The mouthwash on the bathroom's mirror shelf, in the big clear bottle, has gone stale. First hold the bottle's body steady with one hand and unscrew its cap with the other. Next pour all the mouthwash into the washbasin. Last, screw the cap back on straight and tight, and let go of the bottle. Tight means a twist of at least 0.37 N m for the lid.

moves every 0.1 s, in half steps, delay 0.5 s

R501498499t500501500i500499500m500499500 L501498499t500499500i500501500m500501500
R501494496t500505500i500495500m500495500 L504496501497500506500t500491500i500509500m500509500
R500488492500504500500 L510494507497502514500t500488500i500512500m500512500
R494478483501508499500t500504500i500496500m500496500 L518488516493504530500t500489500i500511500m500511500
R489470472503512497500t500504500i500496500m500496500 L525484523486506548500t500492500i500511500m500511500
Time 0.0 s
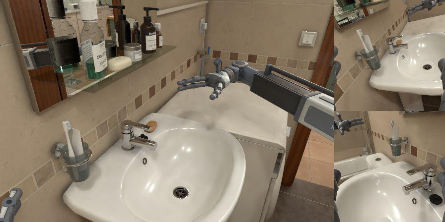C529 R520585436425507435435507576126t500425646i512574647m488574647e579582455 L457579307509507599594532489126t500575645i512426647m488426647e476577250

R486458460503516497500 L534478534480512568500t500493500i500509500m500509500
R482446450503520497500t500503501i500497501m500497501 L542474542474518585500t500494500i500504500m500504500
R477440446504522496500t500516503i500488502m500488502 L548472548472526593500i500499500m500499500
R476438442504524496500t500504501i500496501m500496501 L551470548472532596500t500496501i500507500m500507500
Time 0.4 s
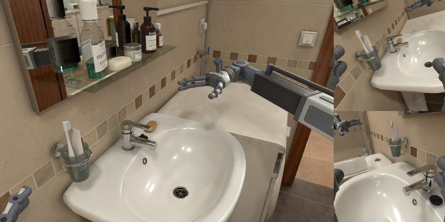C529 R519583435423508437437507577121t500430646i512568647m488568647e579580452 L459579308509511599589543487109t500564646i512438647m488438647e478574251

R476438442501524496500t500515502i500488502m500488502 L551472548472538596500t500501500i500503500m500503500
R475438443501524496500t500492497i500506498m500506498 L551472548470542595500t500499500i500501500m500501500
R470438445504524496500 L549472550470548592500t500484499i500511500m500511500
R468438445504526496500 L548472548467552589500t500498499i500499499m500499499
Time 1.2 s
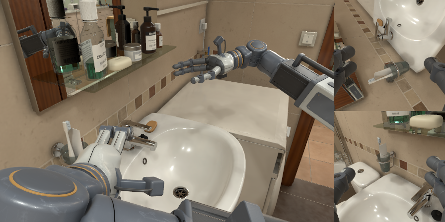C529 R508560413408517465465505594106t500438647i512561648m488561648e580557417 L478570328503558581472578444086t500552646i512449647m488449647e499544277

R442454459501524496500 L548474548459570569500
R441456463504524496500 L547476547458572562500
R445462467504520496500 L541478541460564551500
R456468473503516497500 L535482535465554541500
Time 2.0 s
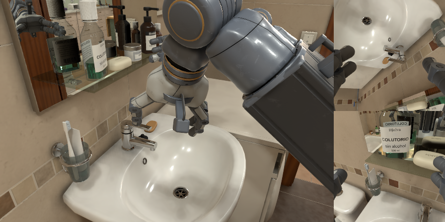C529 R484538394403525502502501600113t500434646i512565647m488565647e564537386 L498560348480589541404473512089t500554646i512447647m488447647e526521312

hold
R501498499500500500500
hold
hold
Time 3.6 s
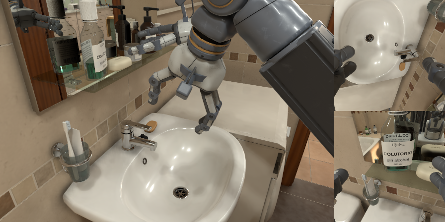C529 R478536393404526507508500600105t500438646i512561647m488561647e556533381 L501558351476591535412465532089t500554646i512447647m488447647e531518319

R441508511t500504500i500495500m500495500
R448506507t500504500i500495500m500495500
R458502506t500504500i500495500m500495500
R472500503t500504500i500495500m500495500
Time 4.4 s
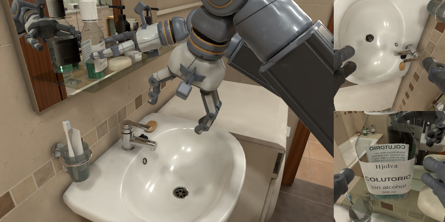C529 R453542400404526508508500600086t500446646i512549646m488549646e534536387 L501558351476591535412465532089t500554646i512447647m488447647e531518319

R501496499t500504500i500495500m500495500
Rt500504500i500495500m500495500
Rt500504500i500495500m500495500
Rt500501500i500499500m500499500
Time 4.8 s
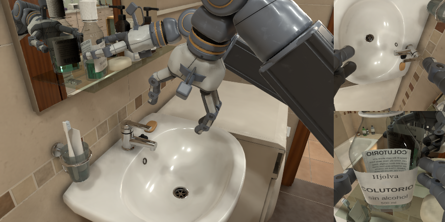C529 R451542401404526508508500600077t500450646i512544646m488544646e531536388 L501558351476591535412465532089t500554646i512447647m488447647e531518319

Rt500510500i500493500m500493500
Rt500519498i500487498m500487498
Rt500526496i500482497m500482497
Rt500524496i500482497
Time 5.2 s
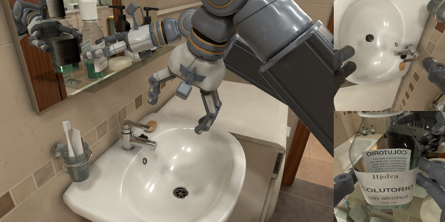C529 R451542401404526508508500600070t500452646i512540647m488540647e531536388 L501558351476591535412465532089t500554646i512447647m488447647e531518319

Rt500526496i500480497m500480497
Rt500525496
hold
hold
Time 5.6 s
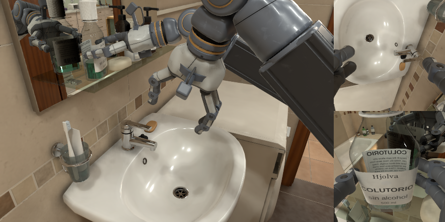C529 R451542400404526508508500600066t500455645i512539646m488538646e531536388 L501558351476591535412465532089t500554646i512447647m488447647e531518319

hold
hold
R504496499
hold
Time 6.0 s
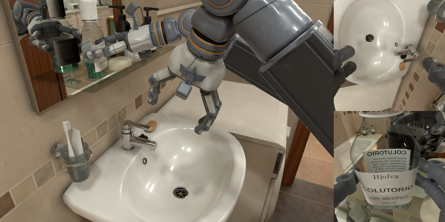C529 R451542400404526508508500600065t500456645i512538646m488538646e531536388 L501558351476591535412465532089t500554646i512447647m488447647e531518319

hold
hold
R506486497 Lt500490500i500507500m500507500
R511476497 Lt500487500i500511500m500511500
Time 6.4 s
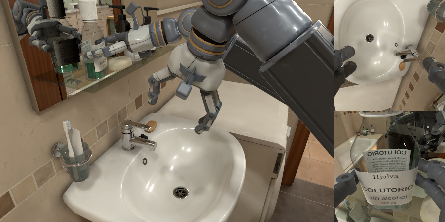C529 R451542400404526508508500600065t500456645i512538647m488538647e531536388 L501558351476591535412465532089t500554646i512447647m488447647e531518319

R533472493501498501500 Li500511500m500511500
R555472487504496501500 Li500511500m500511500
R582476480504492501500 Li500505500m500505500
R600484476506490503500 Lt500497500i500505500m500505500
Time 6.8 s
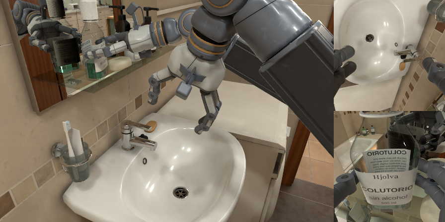C529 R451540400404526508508500600065t500456645i512538647m488538647e532535388 L501558351476591535412465532082t500549646i512450647m488450647e531518319

R610498475508486503500 Lt500501499i500505499m500505499
R610512477510484501500 Lt500489498i500513498m500513498
R600538487511480503500 Lt500495499i500503499m500503499
R589564499516476504500 L503498500t500499500i500497500m500497500
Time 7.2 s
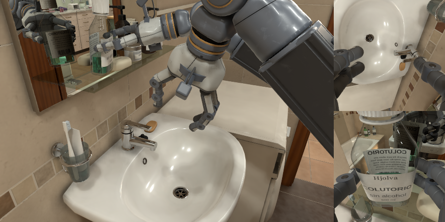C529 R462536398403525506505498600065t500456645i512538647m488537647e542532386 L501558351476591535412465532063t500541646i512461647m488461647e531518319

R574584511518474504500 L506498506500502500500i500494501m500494501
R559596520518474504500 L510498516499504501500
R547602524516474504500 L516500530499506504500
R538604527516474504500 L523500545499508504500
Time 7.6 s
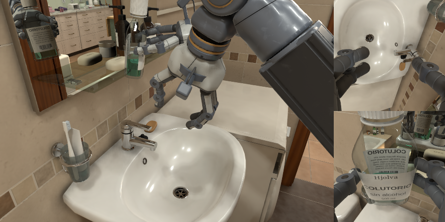C529 R487541393403523494492489599064t500456645i512538647m488537647e564538386 L501558351476591535412465532048t500534645i512469646m488469646e531518319

R535604527517474503500 L530502561497512506500
R535604527517474503500 L537502574497516506500
R534602528517474503500 L540504579497516506500
R533598527517476503500 L541506581497516506500
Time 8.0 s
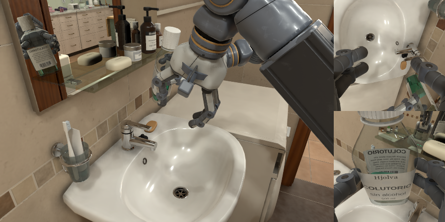C529 R499563397405521478473477593064t500456645i512538647m488537647e576556395 L503558356476591535414463535056t500537645i512464647m488464647e533518322

R527582521514480503500 L540510579494516506500
R521564516511484503500 L538514575496514504500
R514544511507488501500 L532514564499512504500
R510526507506494500500 L525514548499510504500
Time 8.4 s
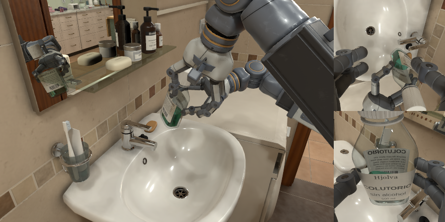C529 R506583402409522464459466585064t500456645i512538647m488537647e579574407 L510559371476591535419461544056t500537645i512464647m488464647e538519335

L517508531500506503500
L513504518501504501500
R500496497500498500500 L507500507500502500500
hold
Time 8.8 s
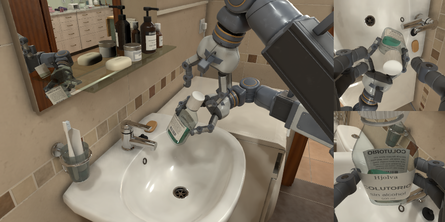C529 R511599406414523455449459576064t500456645i512538647m488537647e580585415 L518563387476591534425460554056t500538645i512464647m488464647e544521349

R501498499500500500500
L500498497
hold
hold
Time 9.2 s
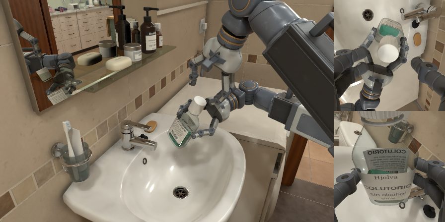C529 R511600407414523454448458574064t500456645i512538647m488537647e580586416 L520564392476591535428459556056t500537645i512464647m488464647e546523353

R500496497
hold
hold
hold
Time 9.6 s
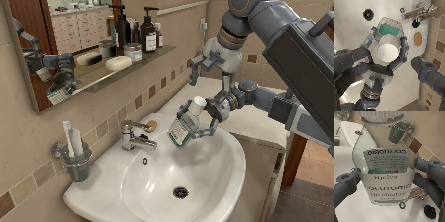C529 R511600407414524454448458574064t500456645i512538647m488537647e580586416 L520565392476591535428460556056t500537645i512464647m488464647e546523353

Rt500529494i500477495m500479495 L500508503499498504500t500495500i500505500m500505500
Rt500530494i500476495m500478495 L501520510496496507500
L500534517493494510500t500495500i500505500m500505500
L497542520492494511500t500495500i500505500m500505500
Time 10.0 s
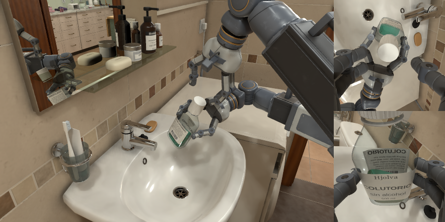C529 R511600407414524454448458574064t500456645i512538647m488537647e580586416 L520565392476591535428460556056t500538645i512464647m488464647e546523353

L496542518t500495500i500505500m500505500
L493536513497498503500t500495500i500505500m500505500
L493524507t500495500i500505500m500505500
L494514503t500495500i500505500m500505500
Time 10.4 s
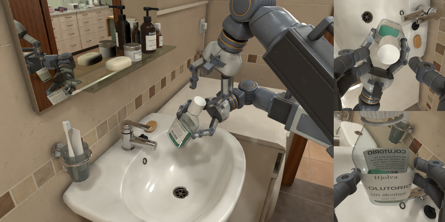C529 R511600407414524454448458574064t500456645i512538647m488536646e580586416 L520569394471591531428458556048t500533645i512468647m488468647e548526357

Lt500495500i500505500m500505500
L501500499t500501500i500505500m500505500
Li500501500m500505500
Lt500501500m500505500
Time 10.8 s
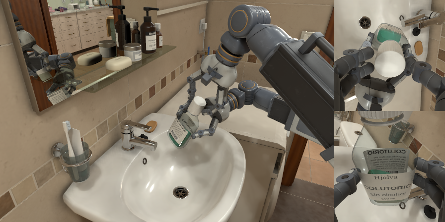C529 R511600407414524454448458574064t500456645i512537647m488536646e580586416 L518577398468590528429457556037t500527645i512473647m488473647e549533361

Lt500499500i500501500m500501500
Lt500488497i500509498m500507498
Lt500478492i500517494m500515494
Lt500471487i500522491m500521491
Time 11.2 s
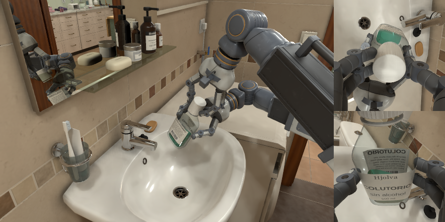C529 R511600407414524454448458574064t500456645i512537647m488536646e580586416 L518578398468590528429457556032t500528646i512477647m488479647e549534362

Lt500478492i500517494m500516494
Lt500482493i500515495m500514495
hold
hold
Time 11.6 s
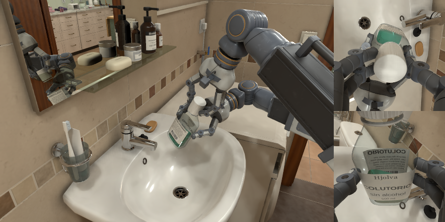C529 R511600407414524454448458574064t500456645i512537647m488536646e580586416 L518578398468590528429457556028t500525645i512479646m488480646e549534362

hold
L500496497501498499500t500478492i500517494m500516494
L500496497503496500500i500518494m500517494
L501498499503494500500t500477491
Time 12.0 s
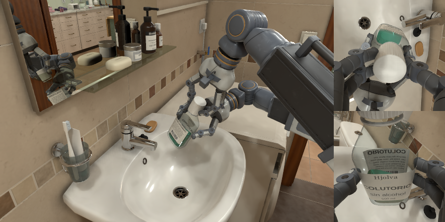C529 R511600407414524454448458574064t500456645i512537647m488536646e580586416 L518578398468590528429457556028t500525645i512479646m488481646e549534362

L501498499501494499500t500474489i500521492m500520492
L501496499503492497500t500471487i500523491m500522491
L501496499504490496500t500468485i500525489m500524489
L501496499506488497500
L500498497506486497500t500469485
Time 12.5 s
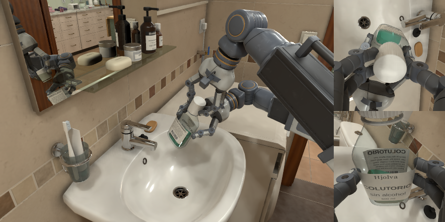C529 R511600407415524454448458574064t500456645i512537647m488536646e580586416 L518578398468590528427457553028t500525645i512479646m488481646e549534361

L503498497504486496500
R500496497499504501500 L503496497506484494500
L501496499507482496500
R500498500 L500496497507482496500
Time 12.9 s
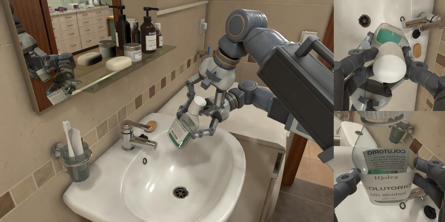C529 R511600407415524453448458574064t500456645i512538647m488537646e580586416 L518578398468590528422458547027t500524645i512479646m488481646e549534362

R500498500 L501498496507482493500
L501498496507480493500i500526489m500521491
L503496497508480494500
L503496497508480494500
